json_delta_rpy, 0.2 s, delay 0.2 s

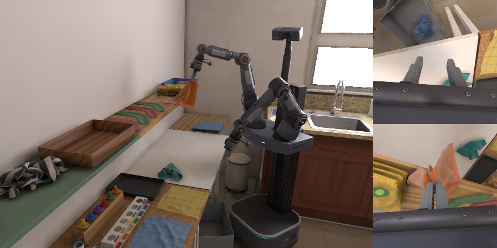R 495 -371 1325, 27 -10 -96, 36 93 0, 4. L 501 69 911, 16 -25 -96, 90 43 5, 44. Base. Camera 1532 1277 1670, -49 -81 -33, -86 51 1

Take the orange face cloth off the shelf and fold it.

{"right": {"position": {"x": -25.0, "y": 13.3, "z": 1.6}, "rotation": {"roll": 0.2, "pitch": 0.5, "yaw": 1.9}, "grip": 0.00}, "left": {"position": {"x": -7.9, "y": -6.5, "z": 9.7}, "rotation": {"roll": -4.4, "pitch": -1.2, "yaw": 6.3}, "grip": 0.37}}
